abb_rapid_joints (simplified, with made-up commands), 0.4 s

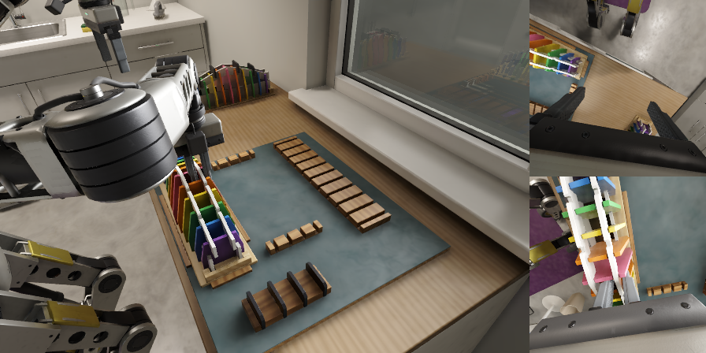R joints 111 54 -112 115 -82 84 -19, 394 -235 130, -1 -6 -100, 98 -21 0, 16. L joints 120 32 -93 101 -62 98 -110, 391 104 294, 0 0 -100, 0 100 0, 110. Torso joints 348. Base. Camera 179 -729 528, 48 63 -61, 77 -64 -5
T_ROB_R: MoveAbsJ [111.2,54.3,-112.2,115.4,-82.2,84.0,-19.4], v10, fine, tool0;
T_ROB_R: g_MoveTo 16.2;
T_ROB_L: MoveAbsJ [120.1,32.3,-92.6,101.0,-62.3,98.2,-109.8], v10, fine, tool0;
T_ROB_L: g_MoveTo 110.0;
Set_torso [347.9];
Set_base [0.0,0.0,0.0];

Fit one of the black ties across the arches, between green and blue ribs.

T_ROB_R: MoveAbsJ [115.3,55.0,-108.9,114.5,-77.6,89.6,-21.0], v150, fine, tool0;
Set_base [-0.1,-0.1,0.0];
